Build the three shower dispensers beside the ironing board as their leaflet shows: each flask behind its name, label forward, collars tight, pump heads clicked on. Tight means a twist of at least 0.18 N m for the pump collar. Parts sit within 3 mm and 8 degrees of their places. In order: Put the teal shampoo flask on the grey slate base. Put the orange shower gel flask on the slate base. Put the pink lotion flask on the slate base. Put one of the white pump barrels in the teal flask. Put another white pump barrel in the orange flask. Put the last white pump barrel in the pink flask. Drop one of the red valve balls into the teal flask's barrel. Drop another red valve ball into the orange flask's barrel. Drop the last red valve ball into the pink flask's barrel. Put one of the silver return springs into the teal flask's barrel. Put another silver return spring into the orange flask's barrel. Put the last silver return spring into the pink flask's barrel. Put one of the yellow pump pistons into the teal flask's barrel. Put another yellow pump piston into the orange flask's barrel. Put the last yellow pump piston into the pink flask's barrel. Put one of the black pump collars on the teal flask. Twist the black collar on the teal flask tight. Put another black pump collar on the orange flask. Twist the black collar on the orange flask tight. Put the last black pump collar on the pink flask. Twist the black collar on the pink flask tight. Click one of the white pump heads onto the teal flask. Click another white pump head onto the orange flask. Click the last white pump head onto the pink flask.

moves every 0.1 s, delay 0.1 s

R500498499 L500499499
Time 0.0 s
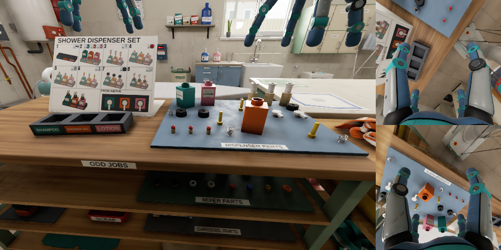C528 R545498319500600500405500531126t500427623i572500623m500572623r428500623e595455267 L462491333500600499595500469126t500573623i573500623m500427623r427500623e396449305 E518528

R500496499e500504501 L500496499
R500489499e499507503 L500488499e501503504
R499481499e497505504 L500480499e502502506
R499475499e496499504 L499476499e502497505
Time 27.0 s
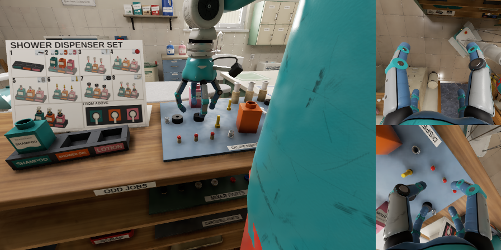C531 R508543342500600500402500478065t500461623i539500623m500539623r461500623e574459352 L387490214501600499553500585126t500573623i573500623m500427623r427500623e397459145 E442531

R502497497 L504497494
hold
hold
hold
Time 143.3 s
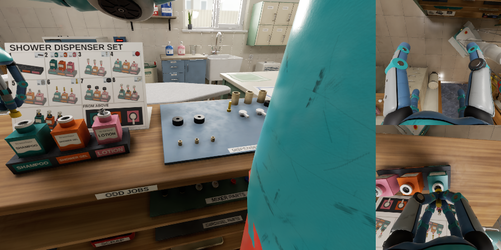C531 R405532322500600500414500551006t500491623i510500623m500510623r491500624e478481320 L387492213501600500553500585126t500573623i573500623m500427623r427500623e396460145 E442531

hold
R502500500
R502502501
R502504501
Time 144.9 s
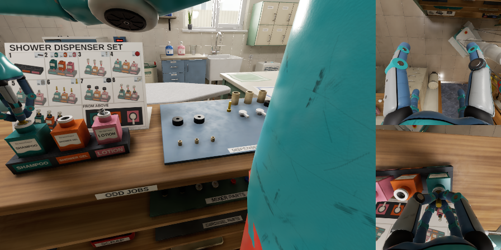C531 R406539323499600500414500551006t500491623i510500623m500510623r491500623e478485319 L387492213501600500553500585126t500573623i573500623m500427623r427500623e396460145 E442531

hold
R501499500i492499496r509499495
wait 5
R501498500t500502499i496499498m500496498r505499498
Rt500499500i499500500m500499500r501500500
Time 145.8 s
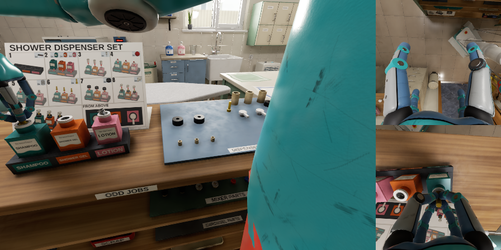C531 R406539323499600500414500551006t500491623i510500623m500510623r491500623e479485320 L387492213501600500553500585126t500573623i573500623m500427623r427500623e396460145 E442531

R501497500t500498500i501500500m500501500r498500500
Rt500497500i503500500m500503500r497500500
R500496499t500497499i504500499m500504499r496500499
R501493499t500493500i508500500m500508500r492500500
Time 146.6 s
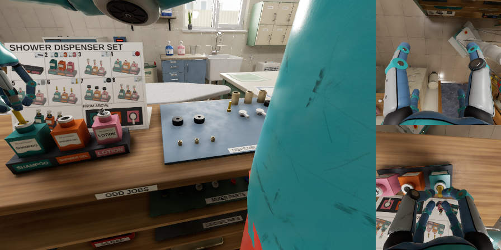C531 R412528326499600500414499551024t500482623i519500623m500519623r481500623e482482326 L387492213501600500553500585126t500573623i573500623m500427623r427500623e397460145 E442531

R550488525
R557502527500500499500
R559509528
R559510528e557510534
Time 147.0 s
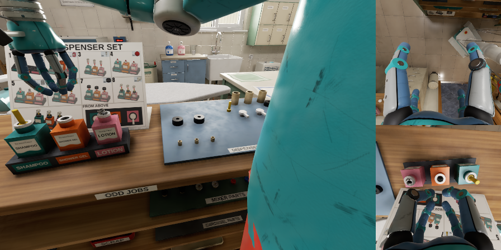C531 R432528336500600500414500551024t500481623i519500623m500519623r481500623e503488345 L387492213501600500553500585126t500573623i573500623m500427623r427500623e396460145 E442531

R559510528500500500500
R559510528
R559509528
R559509528
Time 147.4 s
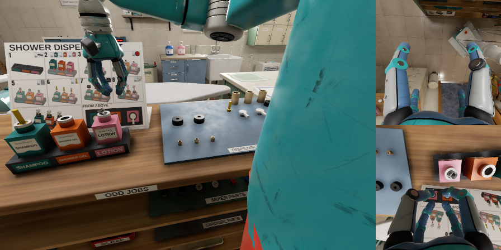C531 R458533348499600500414499551024t500481623i519500623m500519623r481500623e529490355 L387491213501600500553500585126t500573623i573500623m500427623r427500623e396460145 E442531

R559508528
R559508527
R559508527
R558508528
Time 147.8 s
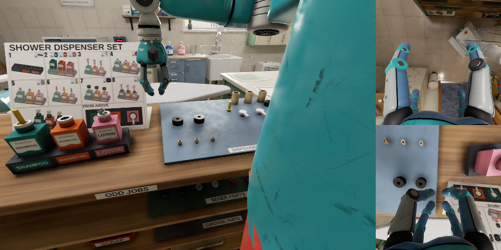C531 R486538362499600500414500551024t500481623i519500623m500519623r481500624e556486357 L387491213501600500553500585126t500573623i573500623m500427623r427500623e396460145 E442531

R558508528
R559508528
R559508528e539461487
R559508528e533459485
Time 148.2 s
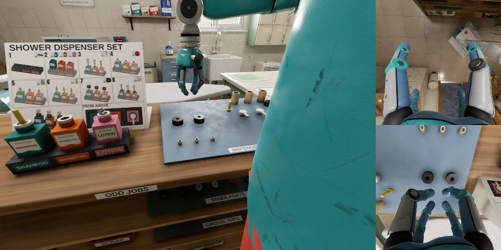C531 R508541373500600500414500551024t500481623i519500623m500519623r481500624e576472353 L387491213501600500553500585126t500573623i573500623m500427623r427500623e396460145 E442531

R559507528e524461485
R558507528e514463487
R555508527
R550509524
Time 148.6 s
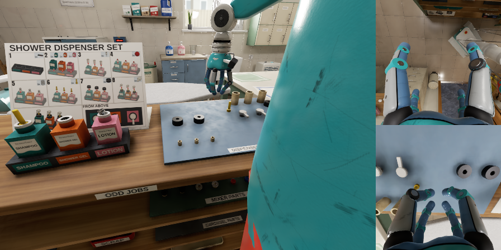C531 R533545385500600500414500552024t500481623i519500623m500519623r481500624e584456347 L387492213501600500553500585126t500573623i573500623m500427623r427500623e396460145 E442531

R537512518500499499500
R524514511
R512510505
hold
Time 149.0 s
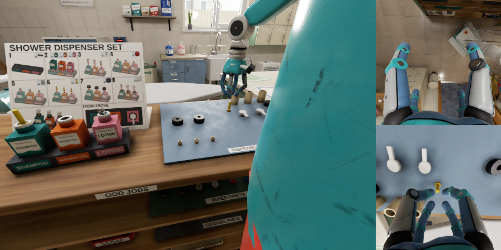C531 R545551391500600500414500551024t500481623i519500623m500519623r481500624e585456346 L387492213501600500553500585126t500573623i573500623m500427623r427500623e396460145 E442531

hold
hold
R499510500
R498521501
R498525500
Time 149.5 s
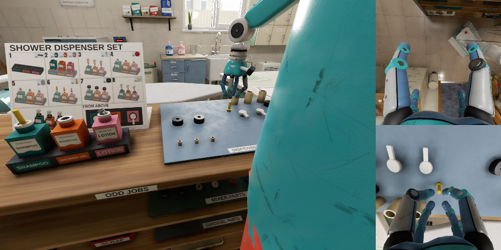C531 R545554391501600500414500551024t500481623i519500623m500519623r481500624e585461348 L387492213501600500553500585126t500573623i573500623m500427623r427500623e396460145 E442531

R499521500
R500512499
R501503499
hold
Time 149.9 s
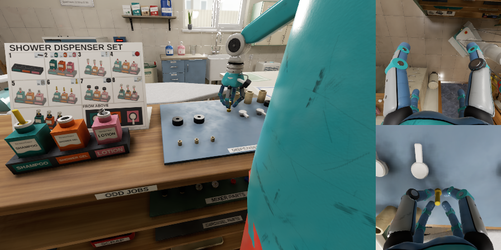C531 R544561391500600500414500551024t500481623i519500623m500519623r481500624e586467348 L387492213501600500553500585126t500573623i573500623m500427623r427500623e396460145 E442531

hold
Rt500504500i496500500m500496500r505500500
R501499500i495500500m500495500r506500500
Rt500504501i495500500m500495500r506500500
Rt500504501i494500500m500494500r506500500
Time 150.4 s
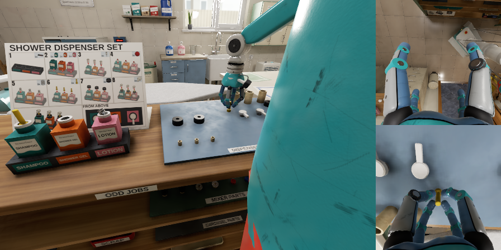C531 R544561391501600500414500551017t500485623i515500623m500515623r486500624e586467348 L387492213501600500553500585126t500573623i573500623m500427623r427500623e396460145 E442531

Rt500505500i494500500m500494500r506500500
Rt500506500i494500500m500494500r506500500
Rt500506499i494500499m500494499r507500499
Rt500501499i498500499m500497499r503500498
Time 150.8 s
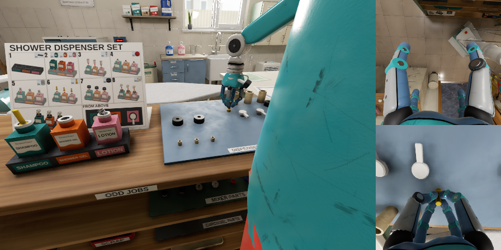C531 R544561391501600500414500551007t500490624i511500624m500510624r490500625e586467348 L387492213501600500553500585126t500573623i573500623m500427623r427500623e396460145 E442531

Rt500504497i493500496m500493496r508500495
Rt500507496i489500494m500490494r511500493
R500497499m500491495
R496486497t500506497i490500495r510500495
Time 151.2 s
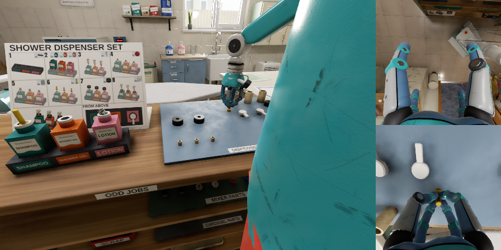C531 R544561391500600500414500551005t500490623i510500624m500509623r491500623e586466348 L387492213501600500553500585126t500573623i573500623m500427623r427500623e396460145 E442531

R489474494
R473471485
R457473476
R448478472
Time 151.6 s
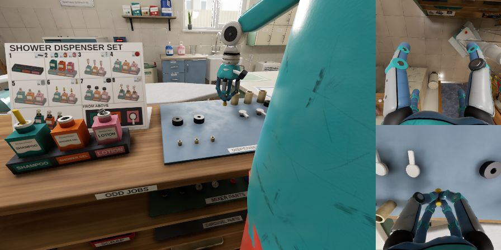C531 R533550385501600500414500551005t500490623i510500624m500509623r491500624e584461348 L387492213501600500553500585126t500573623i573500623m500427623r427500623e396460145 E442531

R444482470
R442484469
R442483469
R443483469500501501500
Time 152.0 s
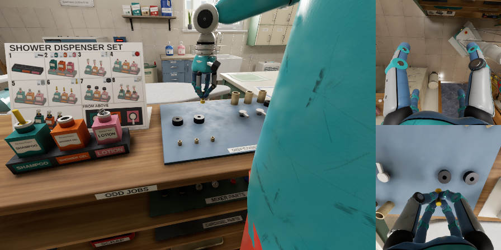C531 R508543372501600500414501551005t500490623i510500624m500509623r491500624e576474353 L387492213501600500553500585126t500573623i573500623m500427623r427500623e396460145 E442531

R442484469
R442486469
R442487469
R442488469
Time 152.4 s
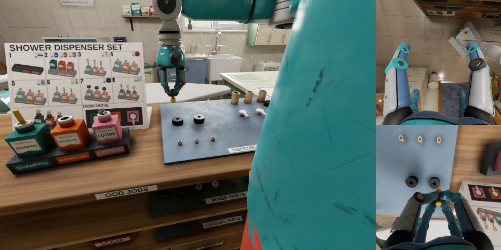C531 R482537359500600500414500551005t500490623i510500624m500509623r491500624e555486357 L387492213501600500553500585126t500573623i573500623m500427623r427500623e396460145 E442531

R442489468
R442489468
R442489468
R442489468
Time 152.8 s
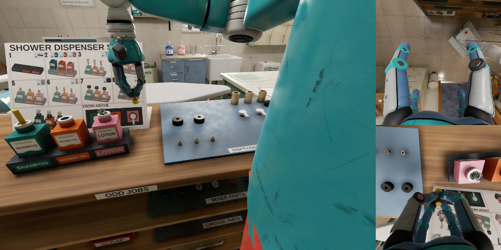C531 R453533343500600500414500551005t500490623i510500624m500509623r491500624e527491355 L387492213501600500553500585126t500573623i573500623m500427623r427500623e396460145 E442531

R443490468
R445491469
R449493472
R462499479
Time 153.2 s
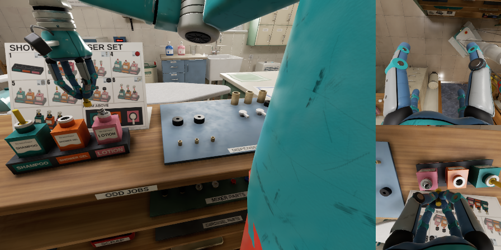C531 R432530332500600500414500551005t500490623i510500624m500509623r491500624e503490344 L387492213501600500553500585126t500573623i573500623m500427623r427500623e396460145 E442531

R476506486
R489505493
R497501498
hold
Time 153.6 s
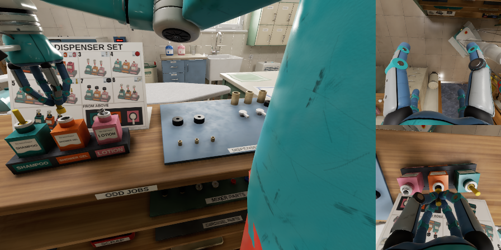C531 R425532328500600500414500551005t500490623i510500624m500509623r491500624e496490339 L387492213501600500553500585126t500573623i573500623m500427623r427500623e396460145 E442531

hold
hold
R502501499
R502503499e501498502
R501504500e501499501
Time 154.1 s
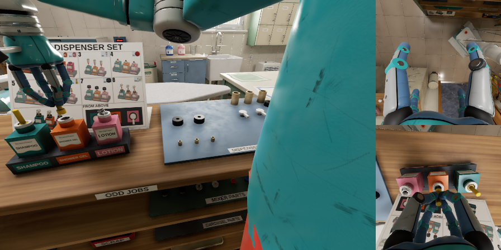C531 R426533328500600500414500551005t500490623i510500624m500509623r491500624e497490340 L387492213501600500553500585126t500573623i573500623m500427623r427500623e396460145 E442531

R501504500
R501505499
R501504499
R501504500
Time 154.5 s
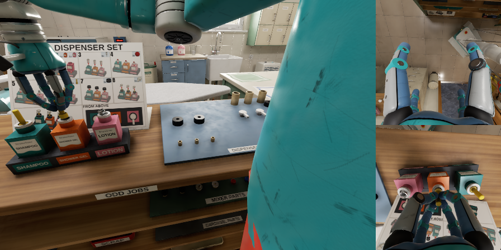C531 R426536328500600500414500551005t500490623i510500624m500509623r491500624e497491339 L387492213501600500553500585126t500573623i573500623m500427623r427500623e396460145 E442531

R501504500
R501504499
R501504499
R501504499
